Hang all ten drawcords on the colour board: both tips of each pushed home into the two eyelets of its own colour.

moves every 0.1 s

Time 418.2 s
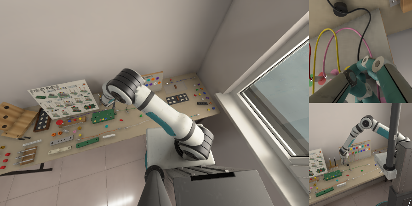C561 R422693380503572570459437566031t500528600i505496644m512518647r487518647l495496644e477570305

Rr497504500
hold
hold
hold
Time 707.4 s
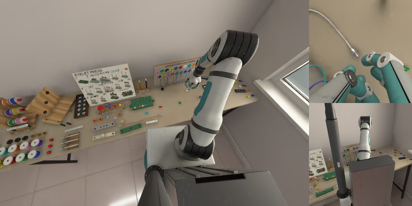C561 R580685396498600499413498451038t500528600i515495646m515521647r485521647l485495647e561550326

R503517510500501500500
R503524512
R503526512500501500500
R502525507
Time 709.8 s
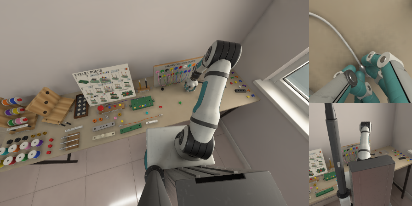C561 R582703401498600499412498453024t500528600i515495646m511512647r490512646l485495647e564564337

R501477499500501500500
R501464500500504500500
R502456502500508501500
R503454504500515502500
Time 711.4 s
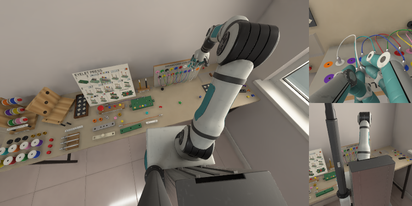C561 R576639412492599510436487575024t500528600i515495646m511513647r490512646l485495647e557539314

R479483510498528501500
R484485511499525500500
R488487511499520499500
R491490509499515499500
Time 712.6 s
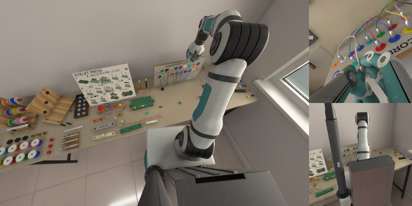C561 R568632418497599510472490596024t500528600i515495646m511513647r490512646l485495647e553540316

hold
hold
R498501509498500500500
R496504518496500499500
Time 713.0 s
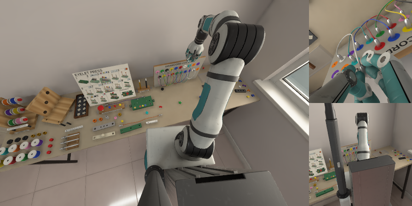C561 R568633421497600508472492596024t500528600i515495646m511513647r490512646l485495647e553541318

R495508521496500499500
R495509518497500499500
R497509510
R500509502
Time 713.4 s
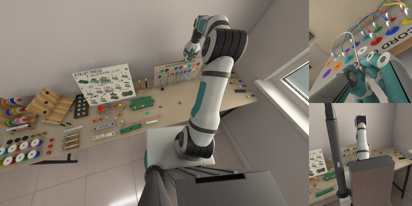C561 R566637427499600504472496596024t500528600i515495646m511513647r490512646l485495647e553549326

R501504499500500500500
hold
R500500499
hold
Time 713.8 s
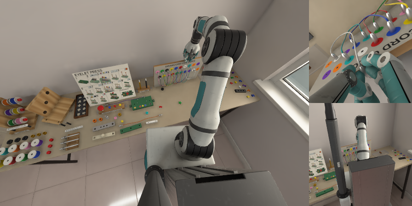C561 R566638427499600503472496596024t500528600i515495646m511512647r490512646l485495647e553549327

hold
hold
Rm506508500r494508500
hold
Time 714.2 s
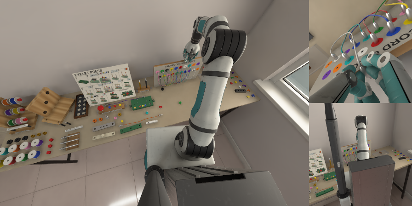C561 R566638427499600503472496596029t500528600i515495646m513515647r488515646l485495647e553549327

Rm506508499r494508499
Rm505507500r494508500
Rm501503500r498504501
Rm499501501r500501501
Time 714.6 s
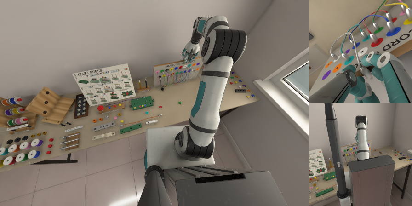C561 R566638427499600503472496596041t500528600i515495646m517522647r482523646l485495647e553549327

Rm498499500r502499501
hold
hold
R501500499503500501500
R501500498507501502500
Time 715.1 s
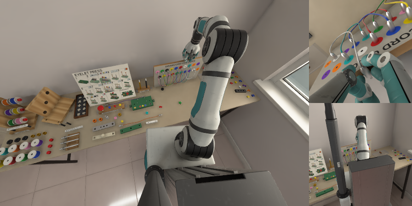C561 R566639427498600506472493596038t500528600i515495646m516522647r484522647l485495647e553548326

R501500497509502502500
R500500497509501502500
R500502498509501503500
R500502498510501503500
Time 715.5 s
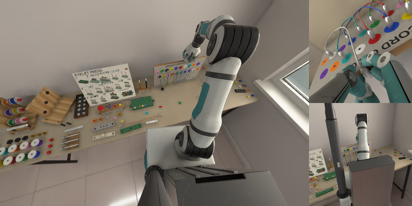C561 R566639427494598520475479595038t500528600i515495646m516521646r484522647l485495647e553543321

R501501498509501502500
R501501498508501502500
hold
hold
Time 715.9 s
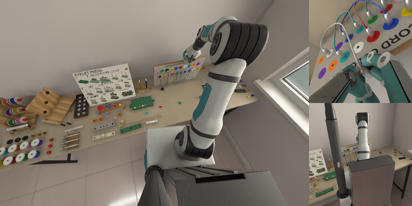C561 R566640427492595529477470592038t500528600i515495646m516521646r484522647l485495647e554540317

hold
hold
Ri489503498m496495500r504495500l510503499
Ri485505493l515505493
Ri484505492l516505492
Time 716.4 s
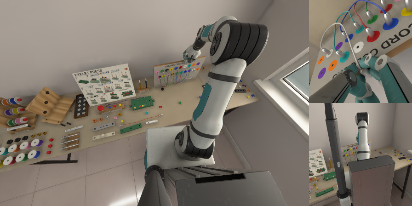C561 R566640427492595529477470592034t500528600i508497645m514519647r486519647l491497646e554540316

Ri488504492r504495499l513505491
Ri482504487m498498500r505493499l519505487
Rm497497499r506491497
R500500498i481503487m495496499r506490496l519503487
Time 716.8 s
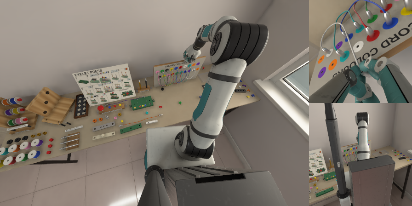C561 R566640427492595529477470592031t500528600i508501644m513517647r488517648l492500644e554540316

Rm494496498r506491494
Ri481502487m493496497r506494494
Rr506499496
Rm499501499r501505501
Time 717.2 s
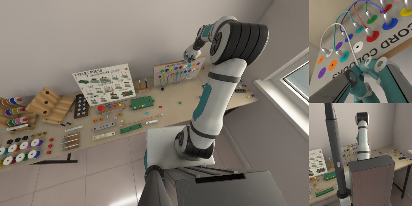C561 R566640427492595529477470592028t500528600i508500644m512515647r487513646l492500644e554540316

Rm500502499r502508502
Rm499503498r503510502
Rr504510502
R500497498501500500500m497502499r505506501
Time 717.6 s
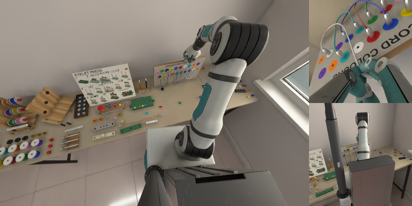C561 R566640427492595529477470593034t500528600i508501644m513517646r488521648l492501644e554540316

R501491495502500500500m495501500r504500500l519502487
R504489486504499501500
R508492475507499502500
R510501469509498502500
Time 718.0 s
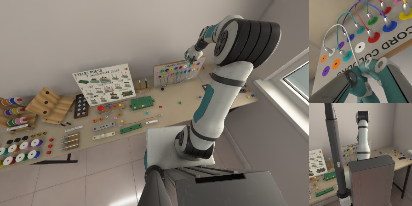C561 R568637421491593535476464590034t500528600i508502644m513517646r488523649l492501644e554536309

R509512470509498502500
R506524479507498502500
R502533493
R500535501
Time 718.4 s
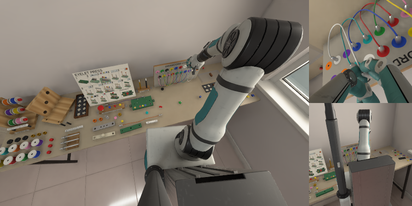C561 R570646414487589544475454585034t500528600i508502644m513517646r488523649l492501644e555534305

R499532504
R499523505
R498512507
R498504507
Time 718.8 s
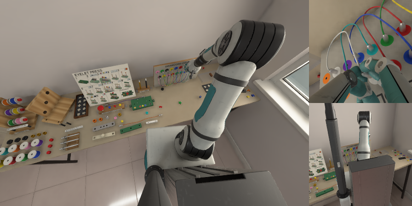C561 R569657416487589543475455586034t500528600i508502644m513517646r488523649l492501644e556538312

R499501504
hold
hold
hold
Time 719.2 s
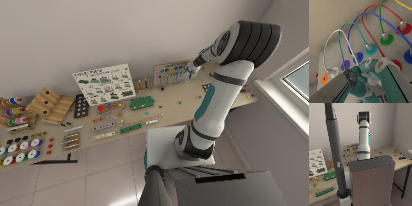C561 R569658417487589543475455586034t500528600i508502644m513517646r488523649l492501644e556538313

hold
hold
hold
hold
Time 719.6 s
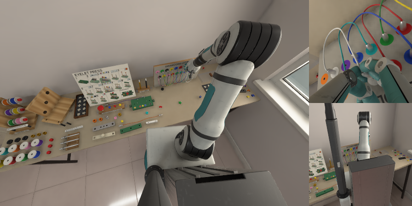C561 R569658417487589543475455586034t500528600i508502644m513517646r488523649l492501644e556538313

hold
hold
hold
R499500499505500502500
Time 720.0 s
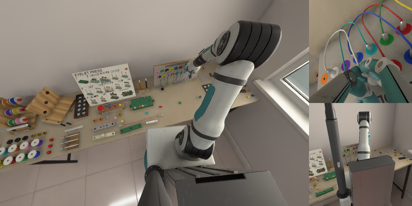C561 R569658417487589543475455586034t500528600i508502644m513517646r488523649l492501644e556538313

R498501500510500503500
R498501499511501503500
R499501499510501502500
R500500501506500501500
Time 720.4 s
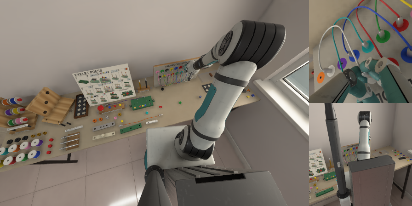C561 R568658418484581556478442578034t500528600i508501644m513517646r488523649l492501644e557538311

R500499503
R499499503
R499499502
R499499502501500500500
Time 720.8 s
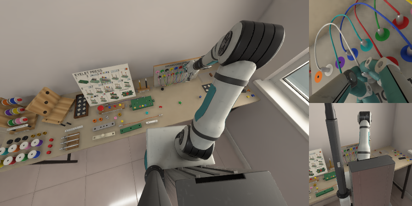C561 R568658419484580557478440577034t500528600i508501644m513517646r488523649l492501644e557538312

R499498502
R500496504
R500494506500500500500
R500495506499500500500m499499501
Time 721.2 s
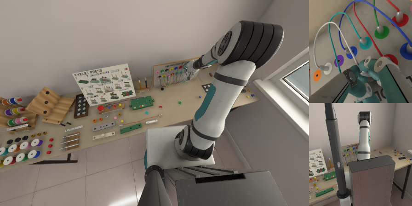C561 R568657421484580558478440577033t500528600i507499644m513517646r489522649l492498645e557538313

R499497506498500500500i482505487m498499501r501498499l519506486
R498498506497500499500i483506487m497499501r500497499
R498498506497500499500i483507488m495501501r498496500
R498498506i484508488m493502499r498496499l519508486
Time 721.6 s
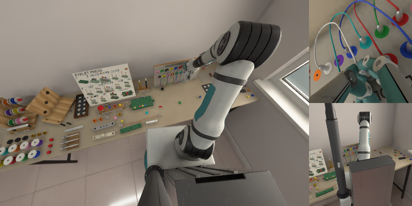C561 R567657422484583554477444580031t500528600i506496644m513515648r488520648l491496645e557539314

Ri485508489m492504499r501495499
hold
hold
R500497502500500499500
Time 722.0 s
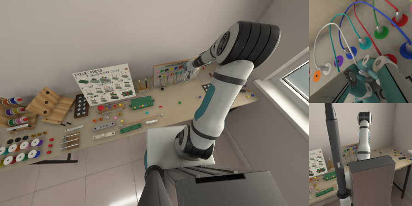C561 R567657422484583553477444580030t500528600i506496644m512515647r487517648l491496645e557539314

R501498499499500499500
R502499497
R502499496499501500500m500499498
R502499496i485504489m499497496l520504486
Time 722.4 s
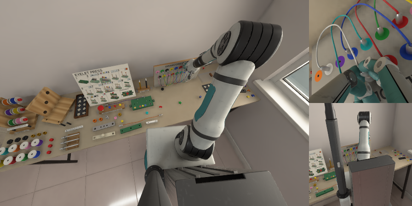C561 R568657420485584552477446581032t500528600i506500643m512519648r486517648l491500644e557538312

R502499496499500500500m500495496r504498499
Ri484501489m498495496r504498498l520501486
Ri483501489m497497498r503497498
Rm496499500r502497498
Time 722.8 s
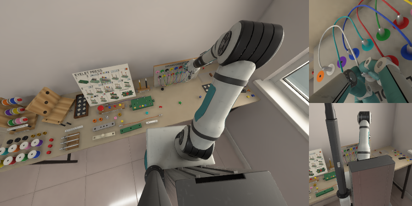C561 R568657419485584551477446581029t500528600i506501643m513514644r487516648l492501644e557538312

hold
hold
R500501498497500499500
R501502497494500498500
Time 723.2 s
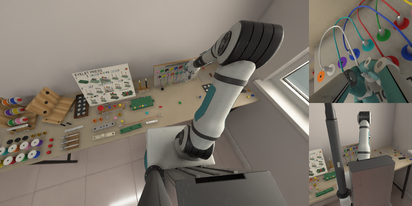C561 R568657419485585550476448582029t500528600i506501643m512515646r486515648l492501644e557538312

R501501499
R500500502499500499500
R499500502
R499499502
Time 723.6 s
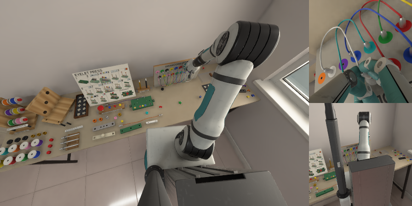C561 R568658419487588547476452584029t500528600i506501643m512515646r486515648l492501644e556539313

R500499502
R500498502
R499497503
R498495504
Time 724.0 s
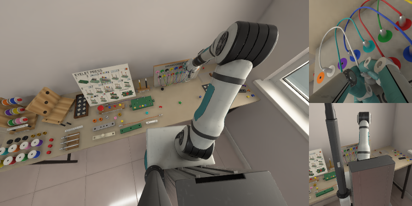C561 R568658421487588546476452584028t500528600i506500643m512514645r486515647l492500644e556539314

R498496504502500501500
R499497504504500501500
R499498504505500501500m500505503
R499498505505500501500m500508504
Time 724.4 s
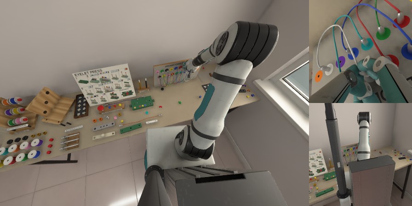C561 R567657422486585550476448582028t500528600i506497644m512514646r486514647l491497645e556539314

Ri484506489m500510504l520506486
Rm499508502r501498499
Rm499503500r500496499
Rm499496497
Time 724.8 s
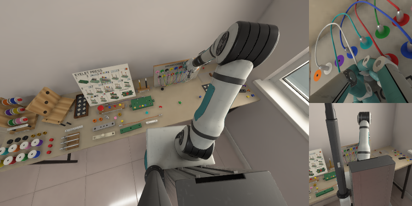C561 R567657422485584552477446581032t500528600i506497644m512522649r486513647l491497645e556539314

hold
Rm506501498r496506500
Rm510505499r495509500
Rm507504499r495509499
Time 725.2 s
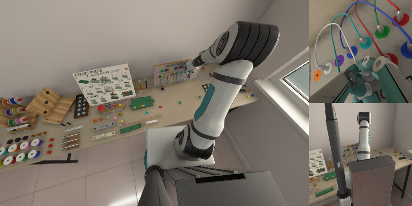C561 R567657422485584552477446581037t500528600i506497644m518521646r482517646l491497645e556539314

Rm501501500r498504501
Rm497501501r500500501
Rm494502502r501498501
hold
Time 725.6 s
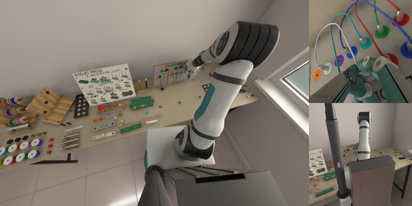C561 R567657422485584552476446581037t500528600i506497644m515521647r481518647l491497645e556539314

hold
hold
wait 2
R498498505
R498498507
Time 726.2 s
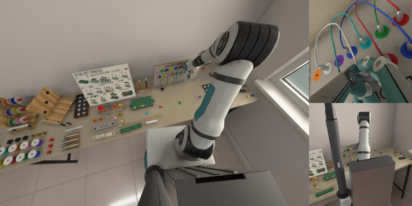C561 R567657422485584552476446581036t500528600i506497644m513521647r482517647l491497645e556539314

R498497509m503501500
R497498510m505502500
R497499511m506505500
R496500511m507510501
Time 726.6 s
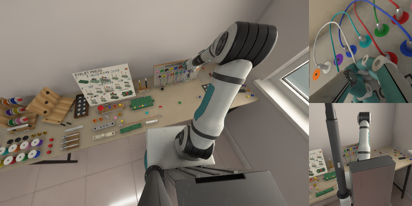C561 R567657424485584552477446581033t500528600i506495644m515516645r482516647l491494645e556540316

R496501511m507514503
Rm508519505r499502501
R496500511
R495499511
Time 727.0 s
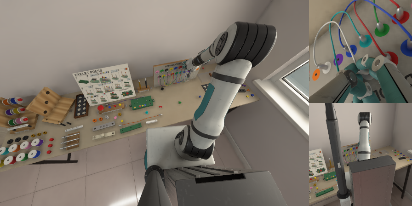C561 R567657424485584552477446581033t500528600i506494644m515516644r482516647l491494645e556540316

hold
hold
R496499506503500501500
R498500501505500501500
R498499504504501500500m499506504
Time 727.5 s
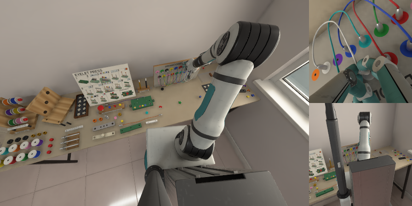C561 R567657423484582556477442578038t500528600i506497644m517522646r482517647l491496645e557539314

R496498508m496504503
R495497511m493503503
R496498513m494506503
R497500513m495510502r501500500
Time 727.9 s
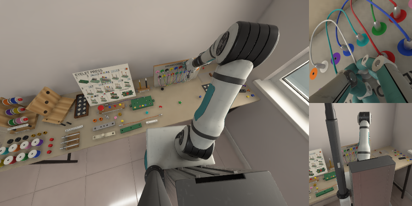C561 R567656424484581556477442578033t500528600i506495644m514516648r481515647l491494645e557539315

R498501512m497515501r502502500
R498502512
R498503512
R498502511m504509501r500503501
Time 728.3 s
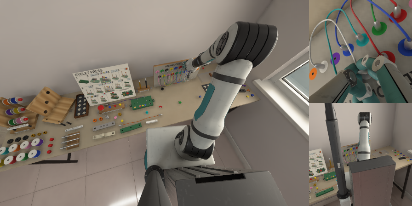C561 R566657425483581557477441577032t500528600i506495644m513516645r482515646l491495645e557540316

R498500511m506514502r500506502
Rm505515502r499508502
R498500511m505519505r498510503
Rm505523506r497512503
